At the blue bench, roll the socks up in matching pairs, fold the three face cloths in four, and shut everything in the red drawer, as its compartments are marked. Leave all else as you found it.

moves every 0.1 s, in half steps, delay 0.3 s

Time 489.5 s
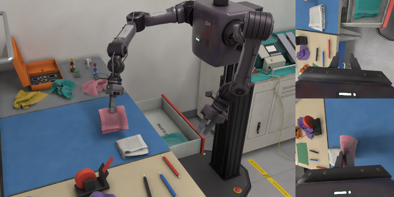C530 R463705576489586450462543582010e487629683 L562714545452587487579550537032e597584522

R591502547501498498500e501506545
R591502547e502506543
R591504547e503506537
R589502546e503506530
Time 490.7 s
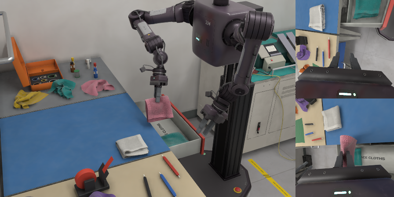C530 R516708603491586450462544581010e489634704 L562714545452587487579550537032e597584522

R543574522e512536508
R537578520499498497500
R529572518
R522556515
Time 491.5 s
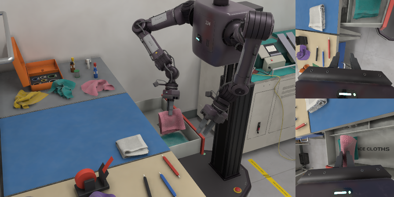C530 R530733610493586450462544581010e494648707 L562714545452587487579550537032e597584522

hold
hold
hold
R498498499
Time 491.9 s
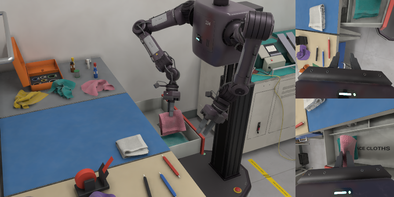C530 R531734610493586450462544582010e494649707 L562714545452587487579550537032e597584522

Re496494494
R500500500
hold
hold
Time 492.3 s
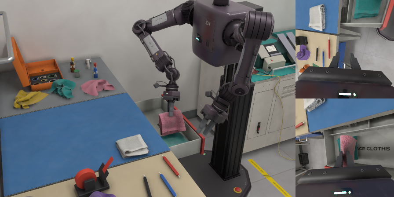C530 R530734610493586450462544582010e494648706 L562714545452587487579550537032e597584522

hold
hold
hold
hold
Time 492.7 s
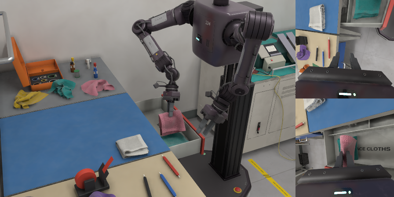C530 R530734610493586450462544582010e494648706 L562714545452587487579550537032e597584522

hold
hold
hold
R501500503
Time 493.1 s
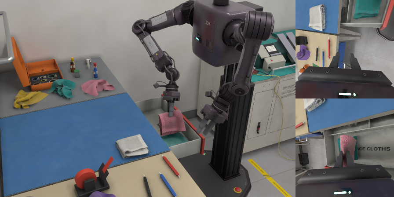C530 R530734610493586450462544582010e494648706 L562714545452587487579550537032e597584522

R499508506
R497520512
R494528517
R492532521
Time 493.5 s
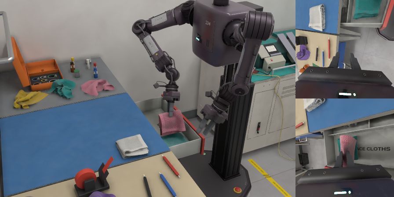C530 R530735610493586450462544582010e494648706 L562714545452587487579550537032e597584522

R492532523
R493532525e505500513
R488528530e502494519
R484522534e505492527
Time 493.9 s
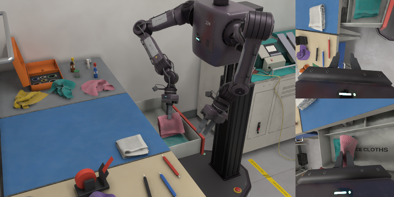C530 R529742614493586450462544582010e495650710 L562714545452587487579550537032e597584522

R483520541e507492532
R482522542e507492532
R480526542e509494528
R480530542
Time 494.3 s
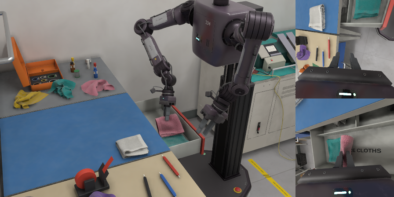C530 R525748621493586450462544582010e497648715 L562714545452587487579550537032e597584522

R484532539
R487534538e521512530
R488534534
R488536530
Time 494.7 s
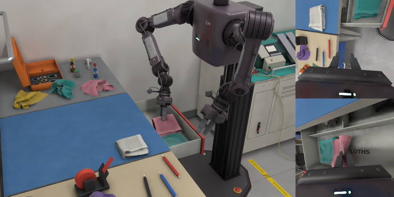C530 R521754630493586450462544582010e499648721 L562714545452587487579550537032e597584522

R490530522
R493522514
R498512510
hold
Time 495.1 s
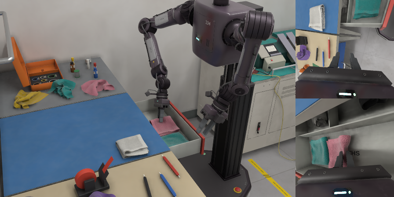C530 R518762636493586450462544581010e502650724 L562714546452587487579550537032e597584522

R502498501
hold
hold
hold
hold
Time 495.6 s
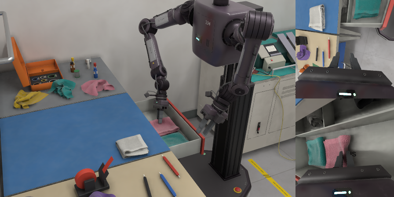C530 R518764637493586450462544582010e502651724 L562714545452587487579550537032e597584522

R501500498
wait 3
R500496504500500500517
R499496506500500500540
R500496504500500500540
